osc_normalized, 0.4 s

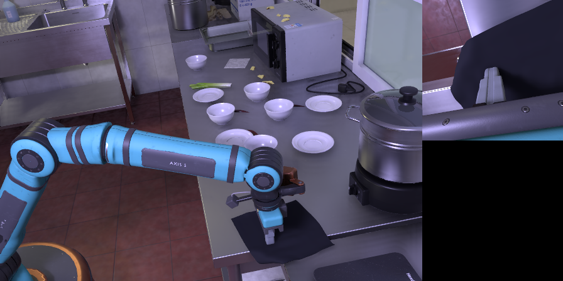R 874 419 13, 0 0 -100, -71 70 0, 0. Camera 1291 -221 800, -56 64 -52, 79 60 -13

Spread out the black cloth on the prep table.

[-0.212, -0.010, 0.003, 0.000, 0.000, 0.001, 1.00]
